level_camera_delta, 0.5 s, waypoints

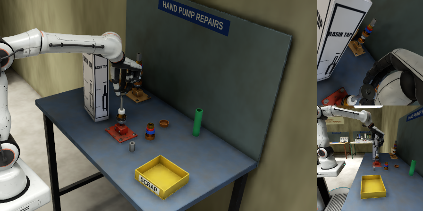R -112 745 1407, 0 100 0, 42 0 91, 35, tips 21 37 177, 34 92 179, 9 95 178, -14 57 83, -30 58 75. Camera 981, 3 50 86, 100 -7 0

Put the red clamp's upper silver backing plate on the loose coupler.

R524475451499511500485t501511498i499492498m500495499r500503497l500502497
